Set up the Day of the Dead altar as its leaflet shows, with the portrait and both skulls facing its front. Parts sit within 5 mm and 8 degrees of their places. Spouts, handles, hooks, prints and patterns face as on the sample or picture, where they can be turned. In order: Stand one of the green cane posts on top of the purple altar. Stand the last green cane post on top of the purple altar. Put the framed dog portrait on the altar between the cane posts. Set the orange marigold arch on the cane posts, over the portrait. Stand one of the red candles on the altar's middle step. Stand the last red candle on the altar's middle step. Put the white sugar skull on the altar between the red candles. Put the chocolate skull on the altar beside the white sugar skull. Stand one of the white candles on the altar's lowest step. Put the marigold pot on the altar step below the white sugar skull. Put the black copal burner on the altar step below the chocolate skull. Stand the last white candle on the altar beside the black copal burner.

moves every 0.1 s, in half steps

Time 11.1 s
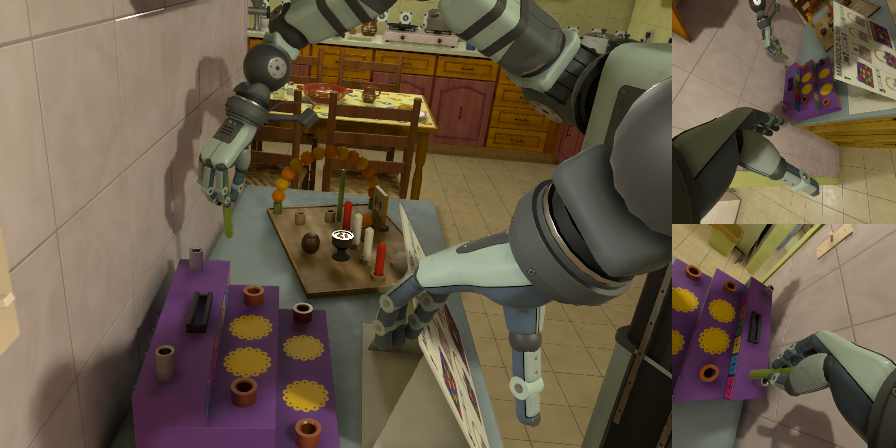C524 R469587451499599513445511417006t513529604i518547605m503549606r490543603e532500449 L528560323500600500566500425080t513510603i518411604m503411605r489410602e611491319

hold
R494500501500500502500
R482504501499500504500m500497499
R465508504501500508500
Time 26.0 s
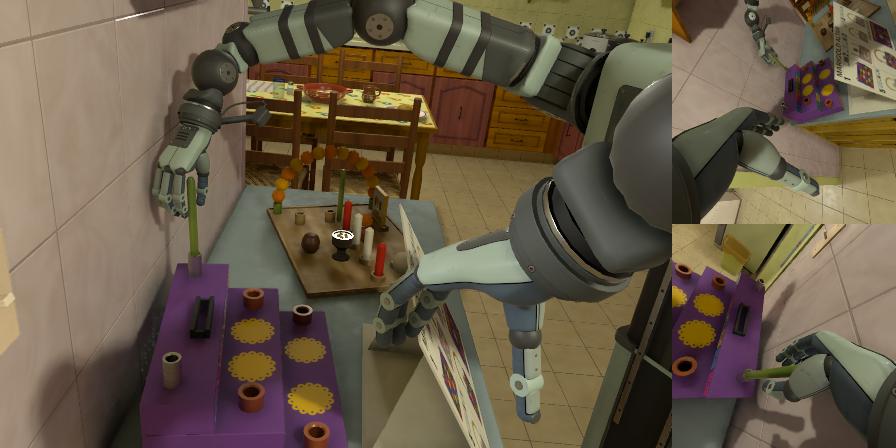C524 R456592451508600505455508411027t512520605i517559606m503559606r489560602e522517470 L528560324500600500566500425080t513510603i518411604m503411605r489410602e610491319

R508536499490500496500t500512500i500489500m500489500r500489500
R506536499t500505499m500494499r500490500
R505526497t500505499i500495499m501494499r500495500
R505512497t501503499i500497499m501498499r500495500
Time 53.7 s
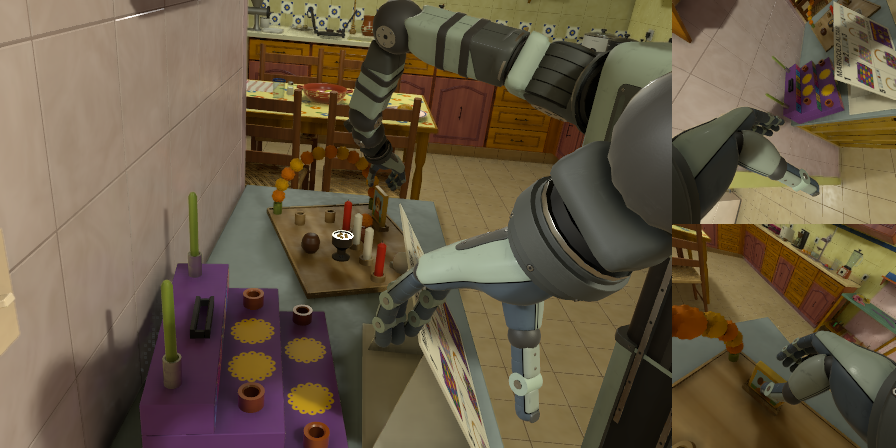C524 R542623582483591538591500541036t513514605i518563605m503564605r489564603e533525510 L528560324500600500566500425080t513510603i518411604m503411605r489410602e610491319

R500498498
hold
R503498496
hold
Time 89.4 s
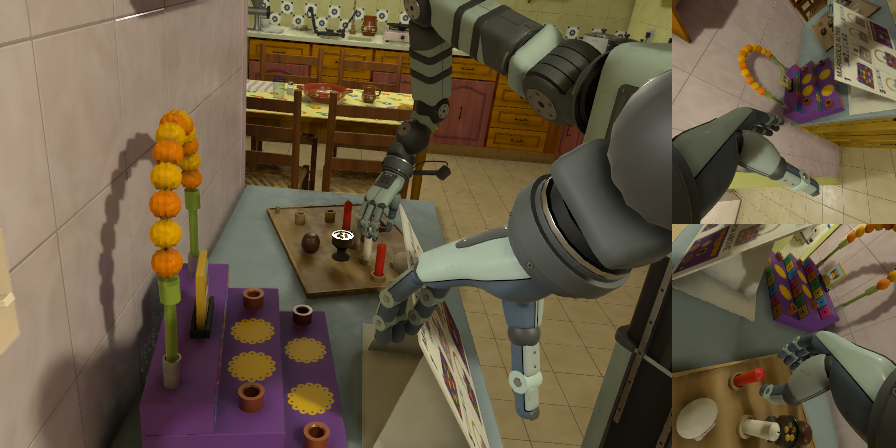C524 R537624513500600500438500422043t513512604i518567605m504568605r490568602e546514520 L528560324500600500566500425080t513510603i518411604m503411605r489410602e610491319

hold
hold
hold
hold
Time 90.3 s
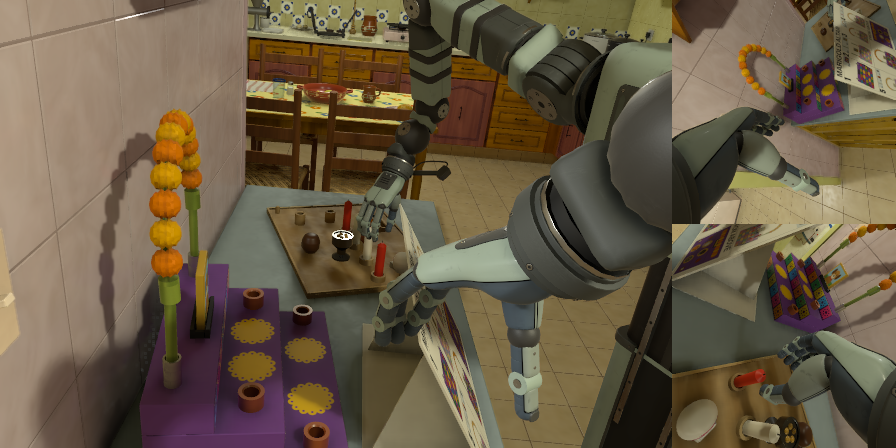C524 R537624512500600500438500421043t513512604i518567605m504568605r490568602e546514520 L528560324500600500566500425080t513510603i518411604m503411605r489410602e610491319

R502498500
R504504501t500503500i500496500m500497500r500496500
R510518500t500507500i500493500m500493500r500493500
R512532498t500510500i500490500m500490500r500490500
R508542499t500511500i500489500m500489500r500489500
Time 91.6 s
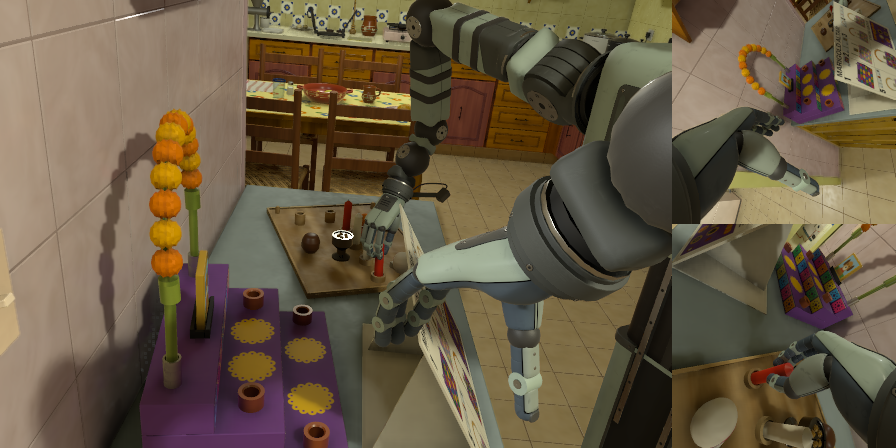C524 R538636512500600500437500422011t513528603i517550605m503553605r490548602e549523526 L528560324500600500566500425080t513510603i518411604m503411605r489410602e610491319

hold
Rt500507498
Rt500508498i499493498m500495499
hold
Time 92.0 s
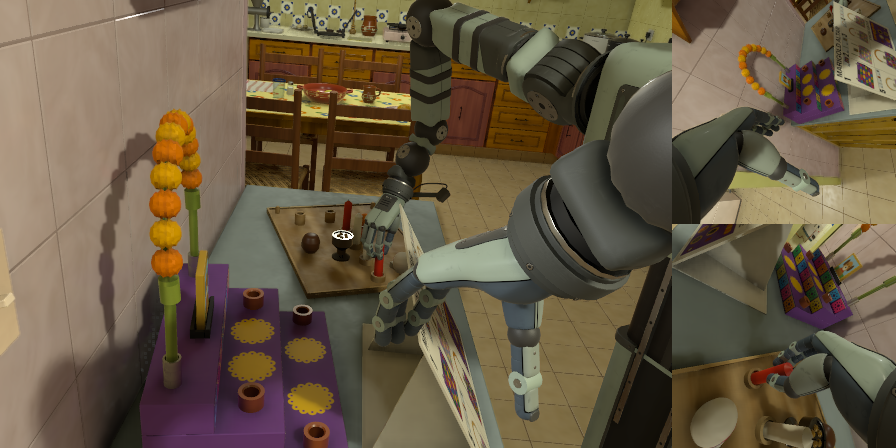C524 R538636512500600500437500422011t513527604i518550605m503553605r490546602e549523526 L528560324500600500566500425080t513510603i518411604m503411605r489410602e610491319

hold
R502482500
R501466496
R492454485500502500500i500495498r500499500
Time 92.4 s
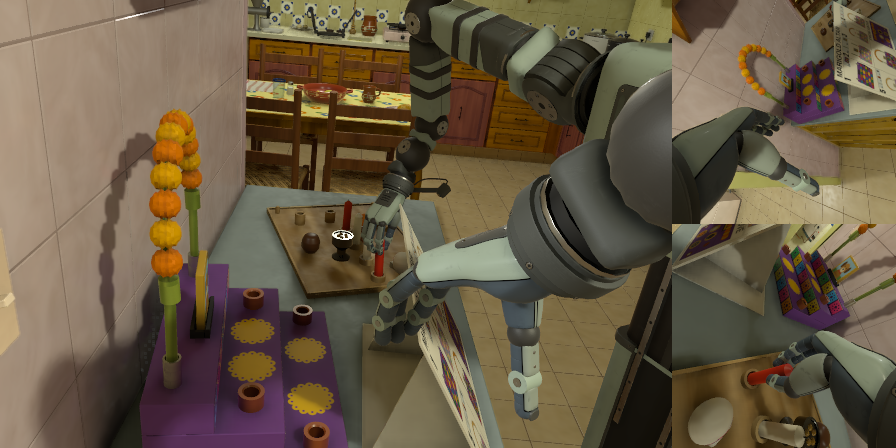C524 R538632512500600500438500422011t513527604i517550605m503552605r490546602e548520524 L528560324500600500566500425080t513510603i518411604m503411605r489410602e610491319

R479448468500504500500
R463450445500506500500t500508498i500496499
R449454427500510502500
R447460420500512500500
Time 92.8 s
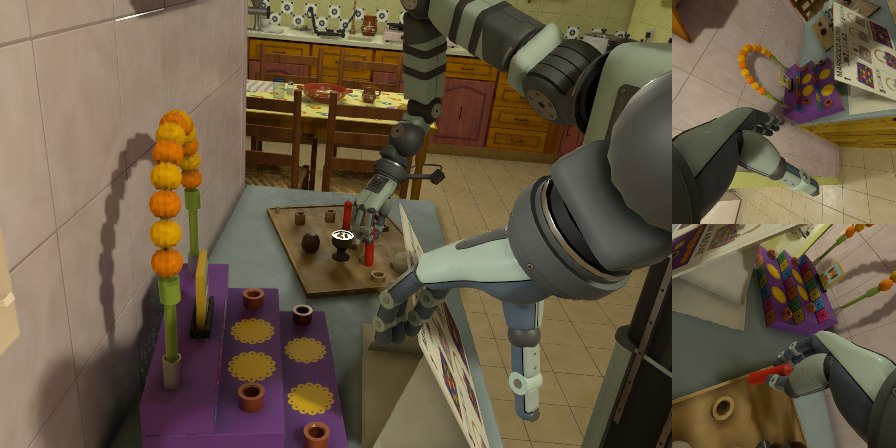C524 R529622501500600500433500425012t513527604i517550605m503552605r490545602e543509515 L528560324500600500566500425080t513510603i518411604m503411605r489410602e610491319

R447464416500510500500e487456455
R448468414500510500500
R449470414500512500500t500507498
R452472411500512500500
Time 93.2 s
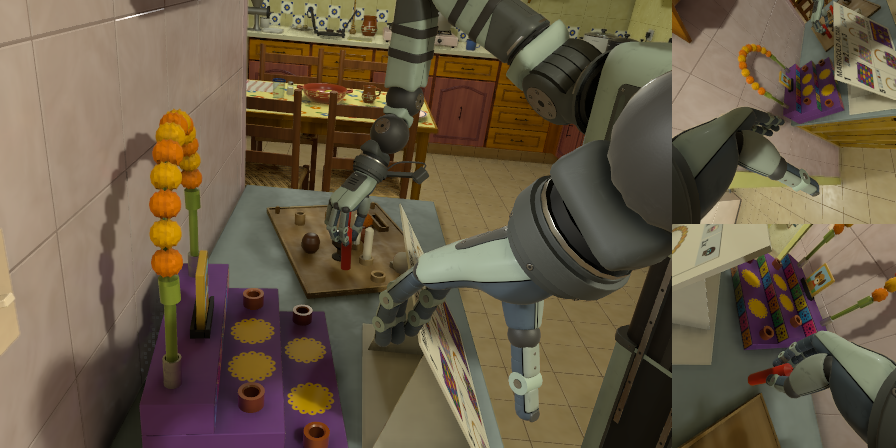C524 R517615482500600500427500432012t513527604i517550606m503552605r490545602e540500504 L528560324500600500566500425080t513510603i518411604m503411605r489410602e610491319

R454472409500512502500
R456474410500512502500
R459476408500512500500
R461476404500512500500
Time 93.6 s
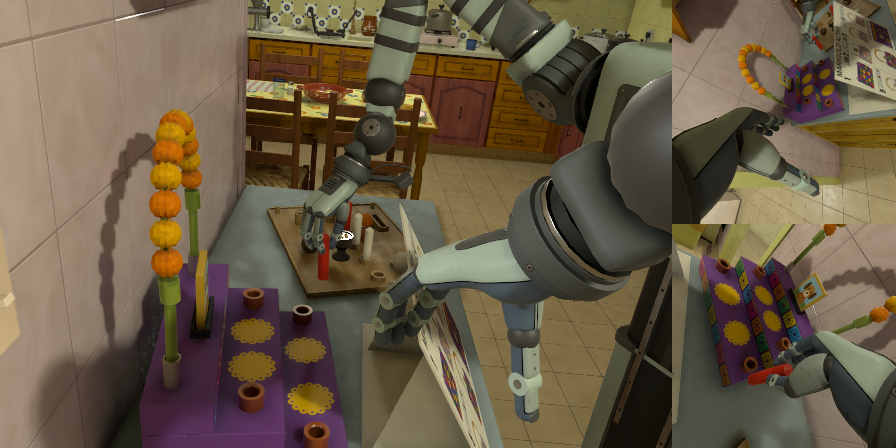C524 R506610462500600500421500438012t513527604i517550606m503552605r490545602e536494487 L528560324500600500566500425080t513510603i518411604m503411605r489410602e610491319

R461476404500512502500
R465478405500512502500
R468478401498512500500
R470480402498514500500
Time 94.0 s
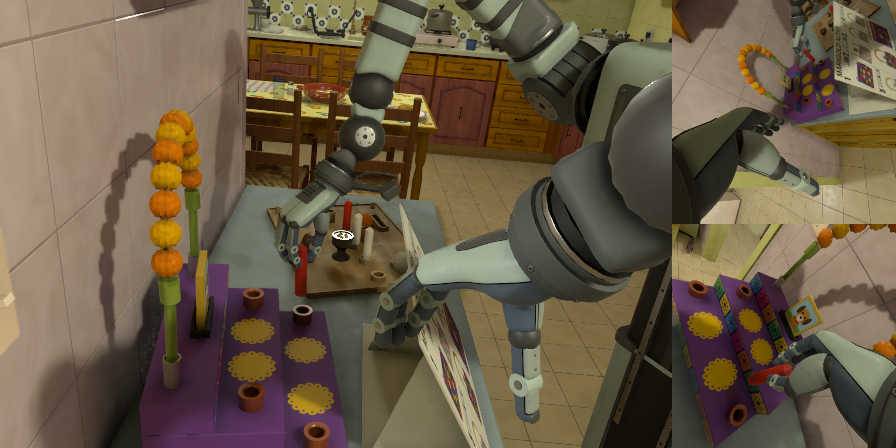C524 R498606440500600500416500446012t513527604i517550606m503552605r490545602e536490466 L528560324500600500566500425080t513510603i518411604m503411605r489410602e610491319

R472482402500514500500
R474484400500512502500t500508498m501496498
R476484399498512502500
R481488397498514500500t500509497
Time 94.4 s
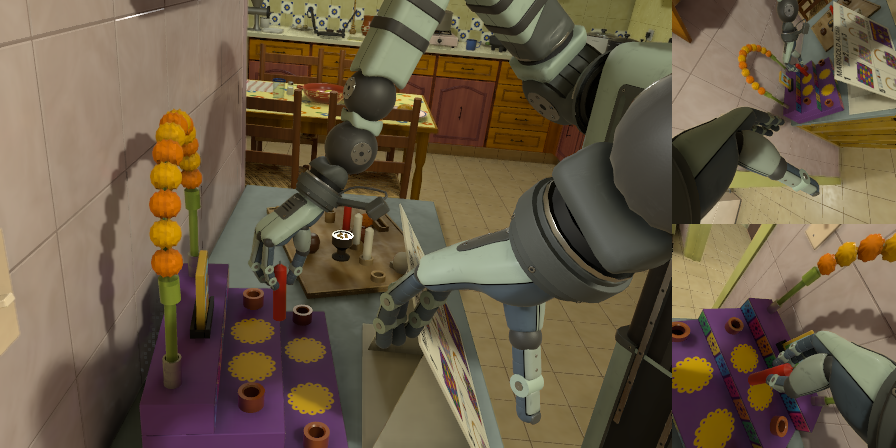C524 R491602417500600500411500454012t513526604i517550606m503552605r490545602e540490446 L528560324500600500566500425080t513510603i518411604m503411605r489410602e610491319

R484490400500514500500i500495498
R486496402500512500500
R488502413500510500500t500510497
R494512442500506502500t500512496i500494498m500495498
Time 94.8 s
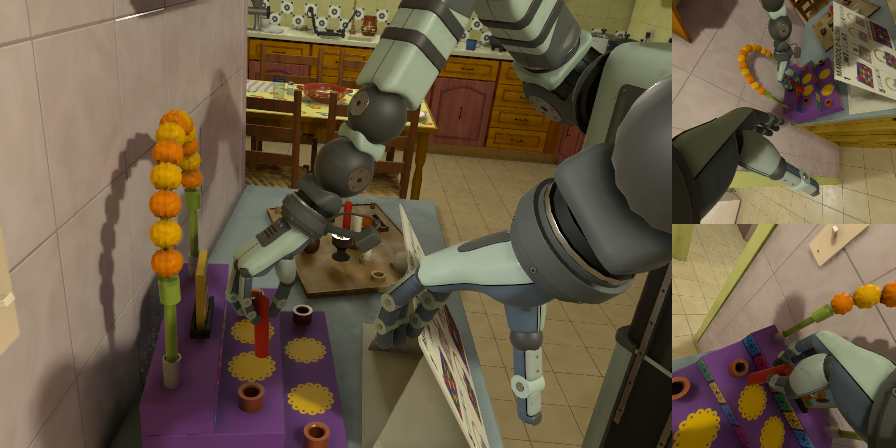C524 R488602395500600501408501462011t513527604i518550605m504552605r490545602e544496432 L528560323500600500566500425080t513510603i518411604m503411605r489410602e610491319

R497518471498504502500t501514496i499493498
R499510492m500494498
R502502500
Rt501513496m500494497
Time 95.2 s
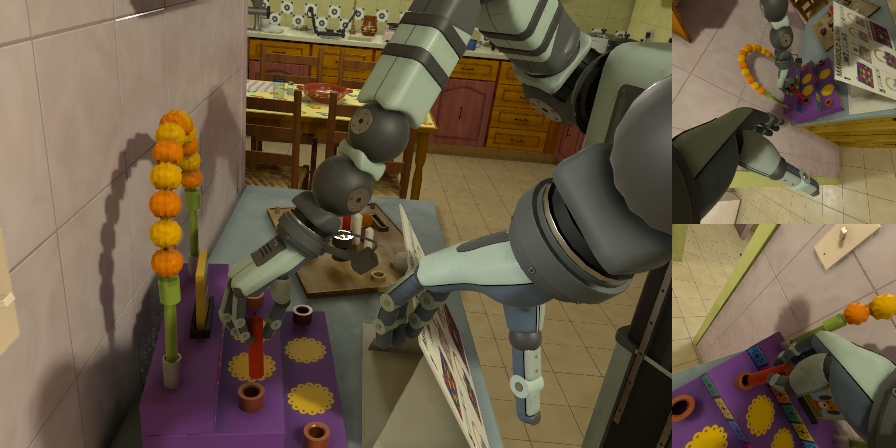C524 R487605390500600500407500464011t512528604i517550605m503552605r490545602e543499429 L528560324500600500566500425080t513510603i518411604m503411605r489410602e610491319

Rt501511496
Rt501510497i500493498
Rt500509497i500494498
R499500506m501495498
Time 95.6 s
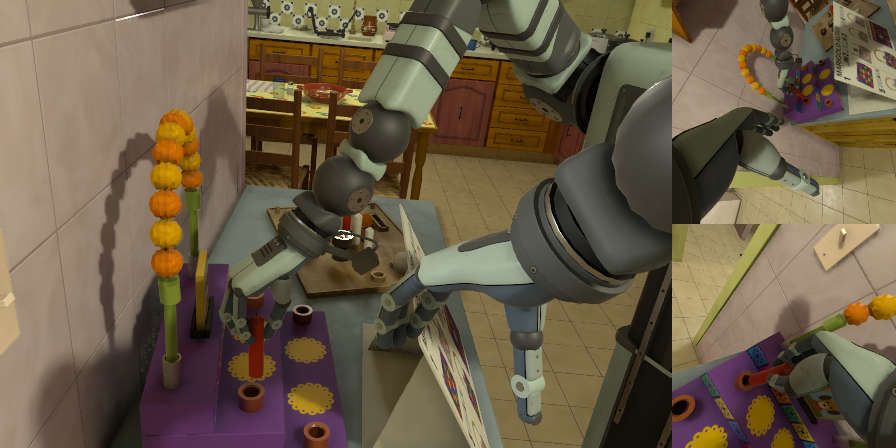C524 R487604390500600500407500464011t513527604i518550605m503552605r490545602e543499429 L528560323500600500566500425080t513510603i518411604m503411605r489410602e610491319

Rt500510497
hold
R501498504t501511497
hold
Rt501512497
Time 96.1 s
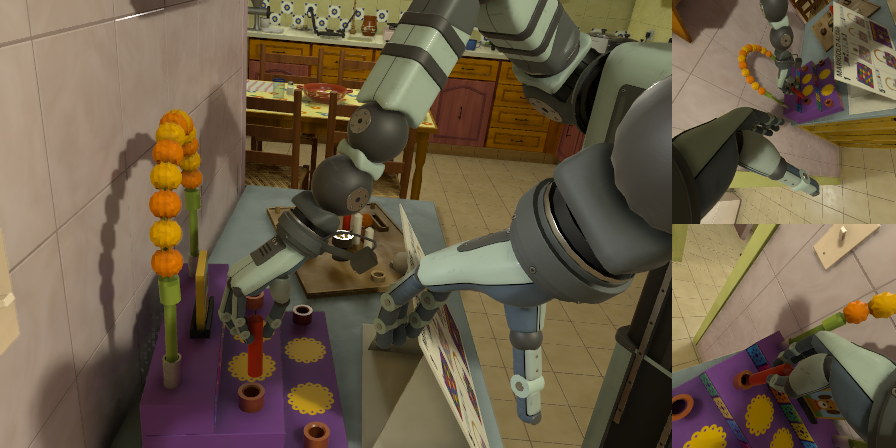C524 R487605391500600500407500464011t512527604i518549605m504552605r490545602e543499429 L528560323500600500566500425080t513510603i518411604m503411605r489410602e610491319

R500502500
R496510497502500500500
R496516497t501511497
R500518500t501510497i500495498
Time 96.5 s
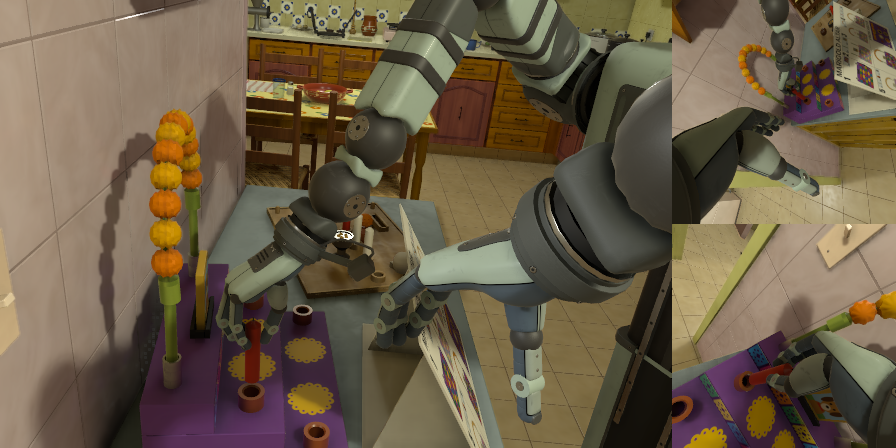C524 R486607390500600501407500464011t513527605i518550605m504552605r490545602e542501428 L528560323500600500566500425080t513510603i518411604m503411605r489410602e610491319

R500518502500500502500t500509497
R501518504t500508497
R501518504i500496499
R501522504t501510497
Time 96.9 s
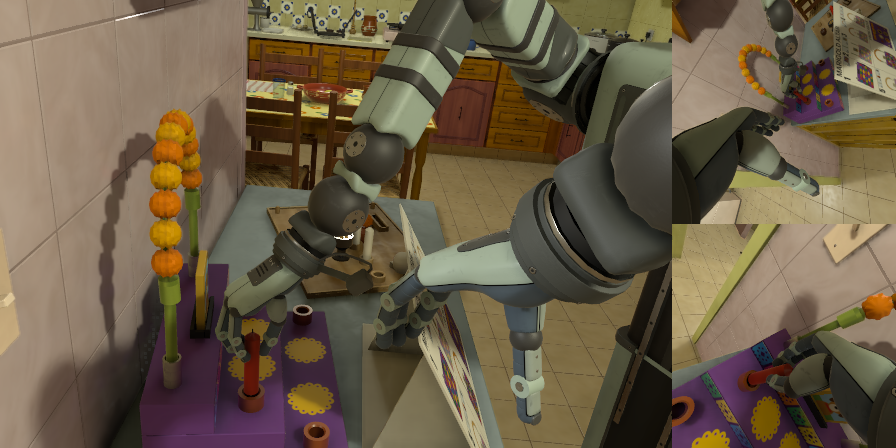C524 R486611390499600501407499464011t513526604i518549605m504552605r490545602e541505426 L528560323500600500566500425080t513510603i518411604m503411605r489410602e610491319

R502522502t501513496i499494498
R502524502t501514496i499493498m500494498e486526502
R501526504i499494498e481528507
R501524504i500497499m500492497e482522509
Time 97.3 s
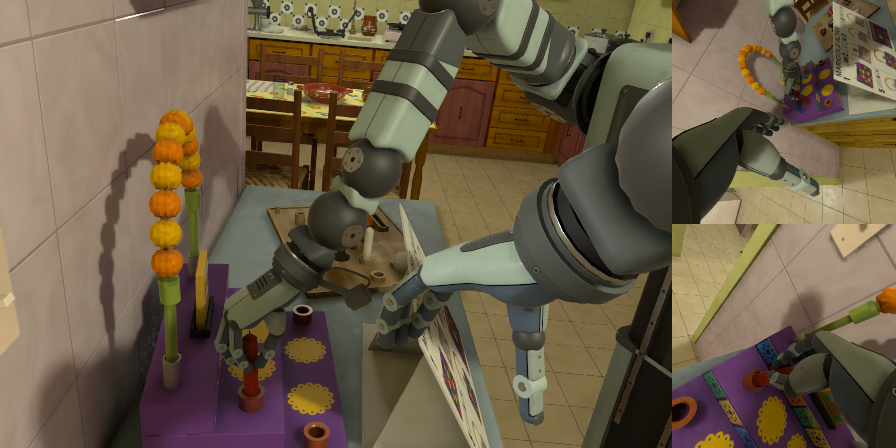C524 R486616390499600501407499464003t514532603i517544604m503552605r490545602e539509427 L528560323500600500566500425080t513510603i518411604m503411605r489410602e610491319

R501514504t498507498i500497499m500492497r500498499e489514506
Rt499505498i500497499m500498500
Rt499500500i499500500r500504499
Rt499493503i500505502m500505503r500506500
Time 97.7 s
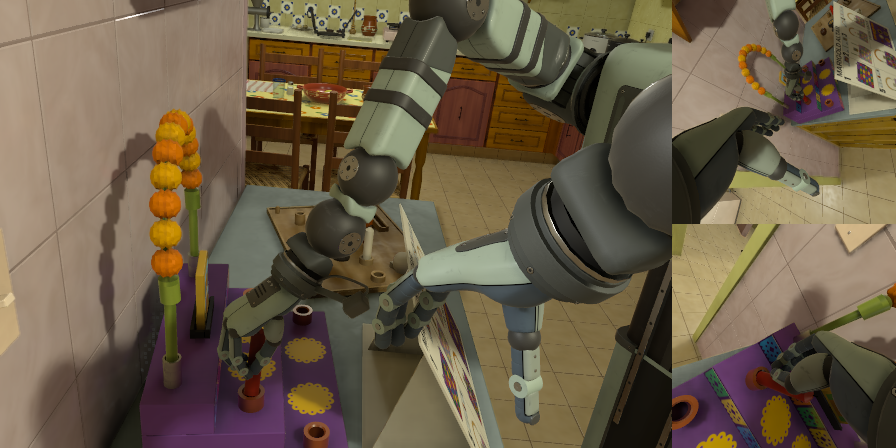C524 R486618390499600501407499464000t513536602i518545604m503546603r490544602e538510428 L528560324500600500566500425080t513510603i518411604m503411605r489410602e610491319

hold
Rt499494502
Rt500496501i500502500
R502498500t500498500
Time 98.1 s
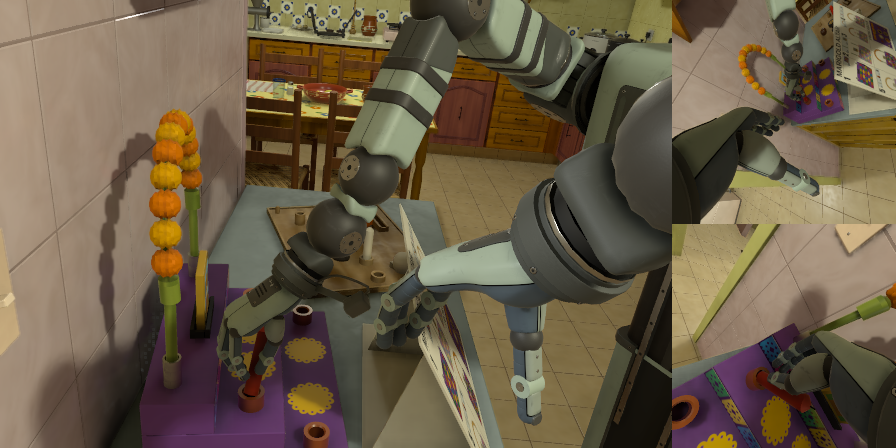C524 R486618390499600501407499464008t512529605i518549606m503550605r490550602e538510428 L528560323500600500566500425080t513510603i518411604m503411605r489410602e610491319

R505492497
R505492497
hold
hold
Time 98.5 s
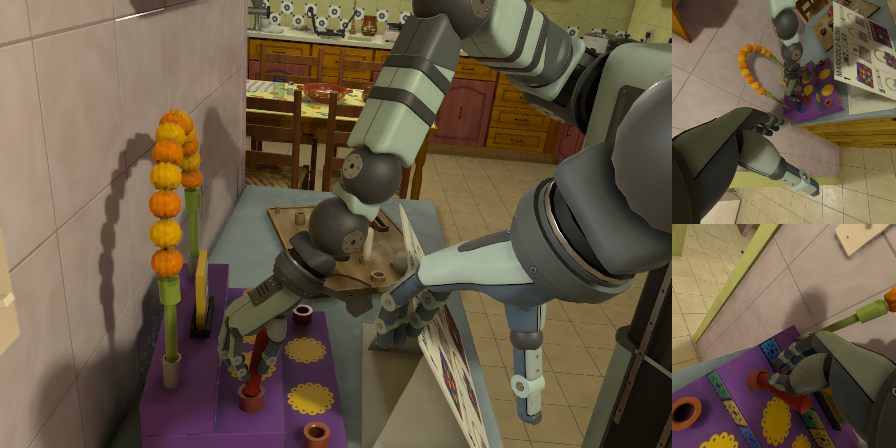C524 R487617389499600501407499464009t512528605i517550605m503550605r490550602e538509427 L528560323500600500566500425080t513510603i518411604m503411605r489410602e610491319

R502498502
R506496501498494502500t500497500i500503500m500504500r500504500
R510492500493488505500t500493500i500507500m500507500r500508500
R512492502491484507500t500490500i500510500m500510500r500509500
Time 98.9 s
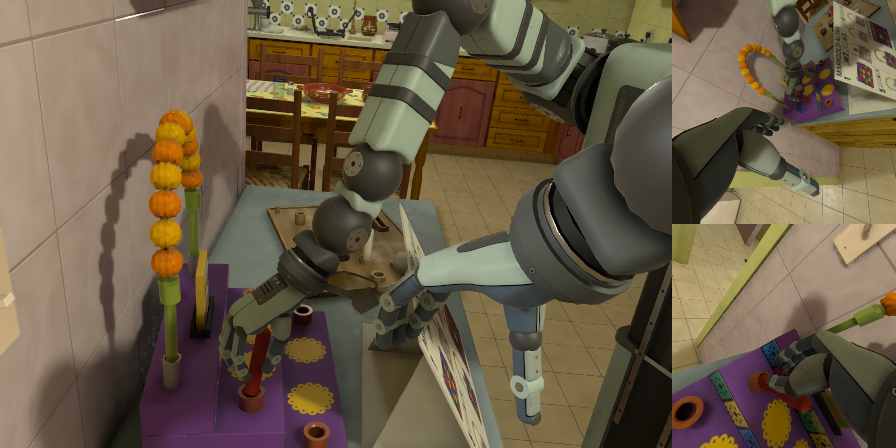C524 R488616389497600498409496458017t512524605i517554605m503555605r490555602e538508428 L528560323500600500566500425080t513510603i518411604m503411605r489410602e610491319

R512492504491482507500t500489500i500511500m500511500r500511500
R511494508490480509500t500488500i500512500m500512500r500510500
R509496510490478509500t500491500i500509500m500509500r500510500
R507496509490476509500t500494500
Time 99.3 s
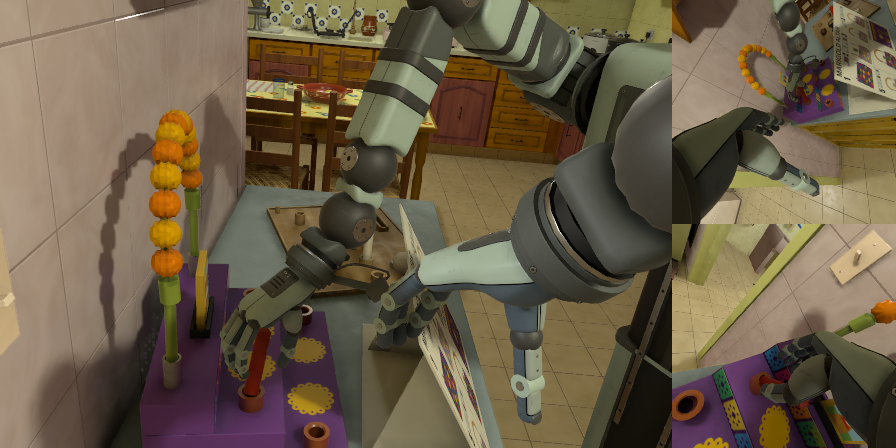C524 R490615389491599489418487445042t512512605i517567605m503567605r490567602e536507432 L528560323500600500566500425080t513510603i518411604m503411605r489410602e610491319

R506496511488476510500
R506496511486474510500
R506496513486474510500
R506498515488474510500
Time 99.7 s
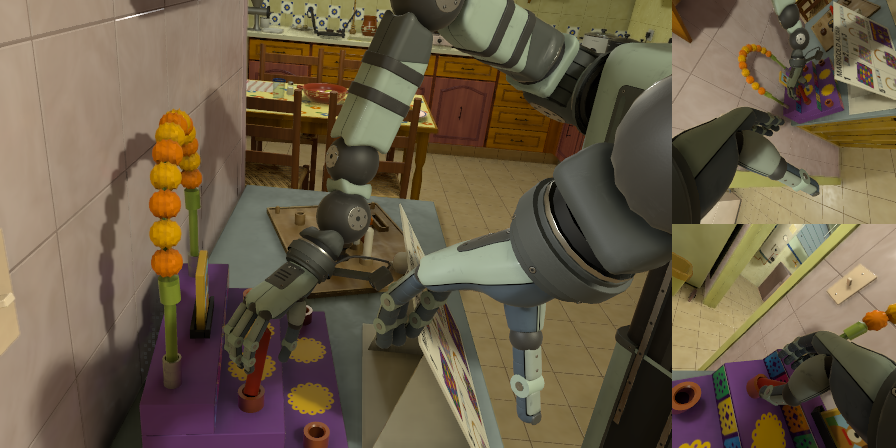C524 R491614391487597478431475432045t512511605i518568605m503568605r490569602e532508438 L528560324500600500566500425080t513510603i518411604m503411605r489410602e610491319

R504498515488474510500
R502498514486474510500
R500500514486474510500
R499502516488476508500
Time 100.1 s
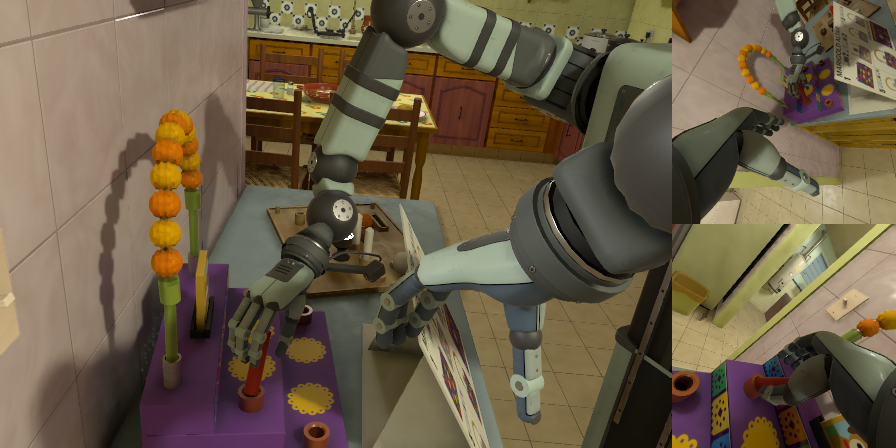C524 R490614394485593466448463423045t512510605i517568605m503568605r490569602e527514444 L528560324500600500566500425080t513510603i518411604m503411605r489410602e610491319

R497502516488478508500
R496500513488480508500
R496502513490480509500
R494504511493482507500
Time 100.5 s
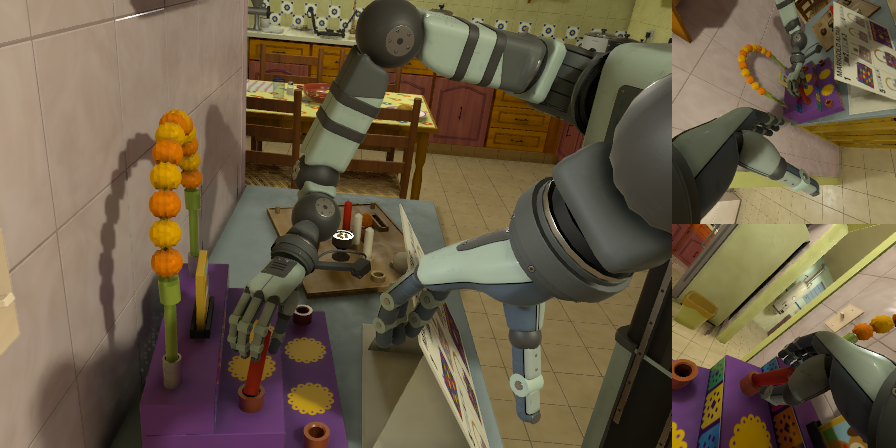C524 R489615397485589457463455419045t512510605i517568605m503568605r490569602e523522449 L528560324500600500566500425080t513510603i518411604m503411605r489410602e610491319

R494504509493486505500
R497502508
R499500504
hold
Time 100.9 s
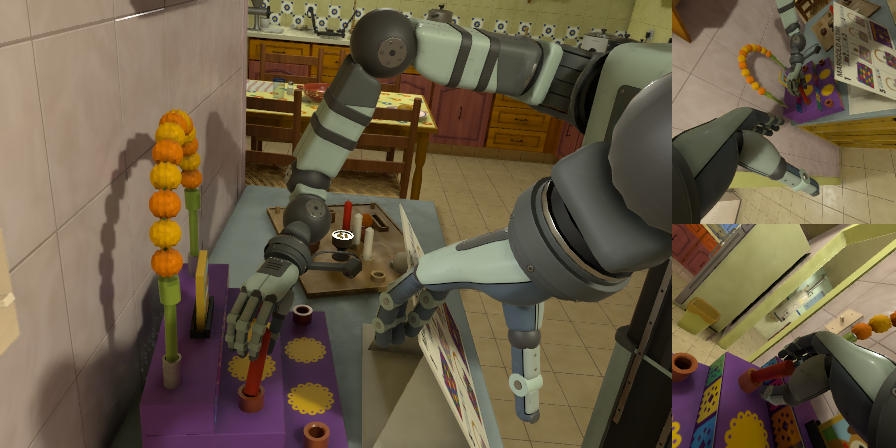C524 R488615398485588454468452418045t512510605i517568605m503568605r490569602e522526452 L528560324500600500566500425080t513510603i518411604m503411605r489410602e610491319

hold
hold
hold
R504498501
hold
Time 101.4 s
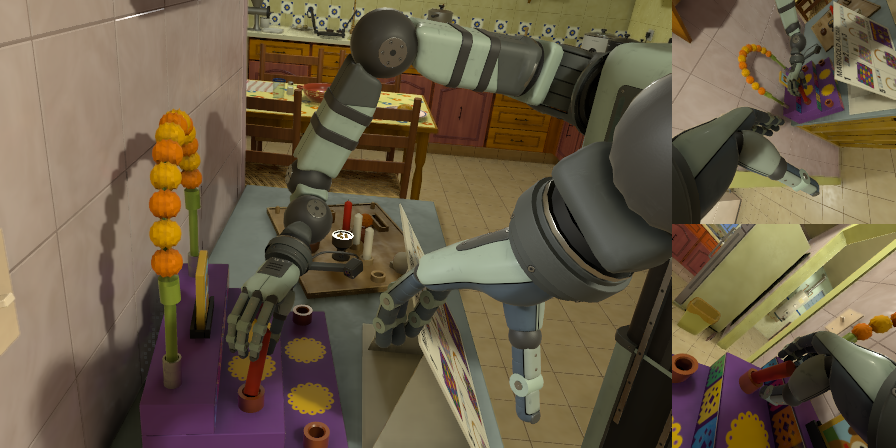C524 R488615398485588455467452418045t512510605i517568605m503568605r490569602e522526451 L528560324500600500566500425080t513510603i518411604m503411605r489410602e610491319

R502498500
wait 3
Rt500505500i500497500m500496500r500497500
R502498502t500509500i500493500m500493500r500493500
Rt500512500i500490500m500490500r500490500
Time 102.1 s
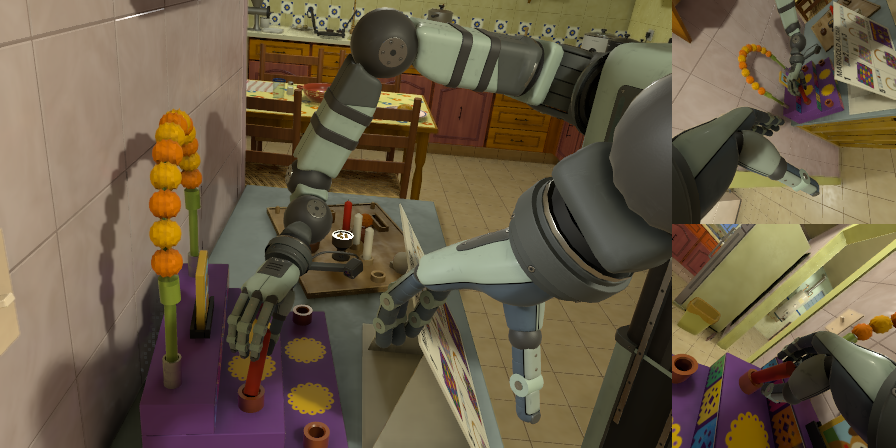C524 R488615397485588455467452418035t512516605i517564606m503564605r490565602e522526451 L528560324500600500566500425080t513510603i518411604m503411605r489410602e610491319

Rt500512500i500489500m500489500r500489500
R502498502t500511500i500489500m500488500r500488500
Rt500501500i500497500m500499500r500493500
R502498502t501506498i500496499m500499499r500495500
